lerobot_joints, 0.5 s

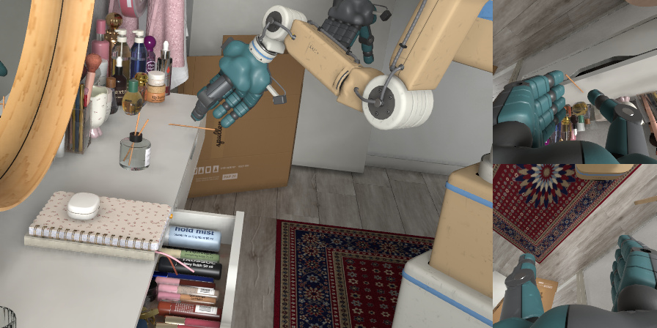R joints 50 12 47 14 -96 -84, 661 -243 93, 0 0 -100, 0 100 0, 156, tips 0 -96 181, 43 93 184, 14 93 184, -14 93 184, -43 93 184. L joints 10 5 97 -11 -76 -68, 583 314 57, 52 24 -82, -33 94 6, 46, tips 0 40 181, 43 -32 184, 14 -32 184, -14 -32 184, -43 -32 184. Torso joints 681. Camera -623 1373 605, 66 -65 -39, -67 -74 11
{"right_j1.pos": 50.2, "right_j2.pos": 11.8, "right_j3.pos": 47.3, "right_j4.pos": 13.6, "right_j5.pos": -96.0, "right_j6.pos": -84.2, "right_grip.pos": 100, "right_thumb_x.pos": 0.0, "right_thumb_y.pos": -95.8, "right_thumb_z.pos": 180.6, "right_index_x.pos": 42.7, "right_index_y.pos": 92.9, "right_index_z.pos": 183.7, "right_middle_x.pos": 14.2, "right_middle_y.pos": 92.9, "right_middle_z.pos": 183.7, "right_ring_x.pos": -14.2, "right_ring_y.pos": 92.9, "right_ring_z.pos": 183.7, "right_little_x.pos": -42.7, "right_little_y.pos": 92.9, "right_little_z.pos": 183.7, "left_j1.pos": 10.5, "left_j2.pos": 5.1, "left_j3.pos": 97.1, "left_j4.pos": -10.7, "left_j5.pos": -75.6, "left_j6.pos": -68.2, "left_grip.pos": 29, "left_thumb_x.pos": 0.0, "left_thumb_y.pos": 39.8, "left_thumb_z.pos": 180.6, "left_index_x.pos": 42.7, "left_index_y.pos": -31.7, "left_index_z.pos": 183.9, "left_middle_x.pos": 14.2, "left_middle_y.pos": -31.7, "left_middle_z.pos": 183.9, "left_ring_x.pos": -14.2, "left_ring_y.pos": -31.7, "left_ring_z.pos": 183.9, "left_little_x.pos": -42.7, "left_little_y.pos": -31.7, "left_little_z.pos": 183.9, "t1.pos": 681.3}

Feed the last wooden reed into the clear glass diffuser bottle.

{"right_j1.pos": 50.3, "right_j2.pos": 11.8, "right_j3.pos": 47.2, "right_j4.pos": 13.7, "right_j5.pos": -95.9, "right_j6.pos": -84.2, "right_grip.pos": 100, "right_thumb_x.pos": 0.0, "right_thumb_y.pos": -95.8, "right_thumb_z.pos": 180.6, "right_index_x.pos": 42.7, "right_index_y.pos": 92.8, "right_index_z.pos": 183.7, "right_middle_x.pos": 14.2, "right_middle_y.pos": 92.8, "right_middle_z.pos": 183.7, "right_ring_x.pos": -14.2, "right_ring_y.pos": 92.8, "right_ring_z.pos": 183.7, "right_little_x.pos": -42.7, "right_little_y.pos": 92.8, "right_little_z.pos": 183.7, "left_j1.pos": 4.1, "left_j2.pos": -1.8, "left_j3.pos": 98.5, "left_j4.pos": -22.8, "left_j5.pos": -61.9, "left_j6.pos": -75.7, "left_grip.pos": 12, "left_thumb_x.pos": 0.0, "left_thumb_y.pos": 26.1, "left_thumb_z.pos": 179.4, "left_index_x.pos": 42.7, "left_index_y.pos": -19.4, "left_index_z.pos": 183.4, "left_middle_x.pos": 14.2, "left_middle_y.pos": -19.4, "left_middle_z.pos": 183.4, "left_ring_x.pos": -14.2, "left_ring_y.pos": -19.4, "left_ring_z.pos": 183.4, "left_little_x.pos": -42.7, "left_little_y.pos": -19.4, "left_little_z.pos": 183.4, "t1.pos": 681.3}
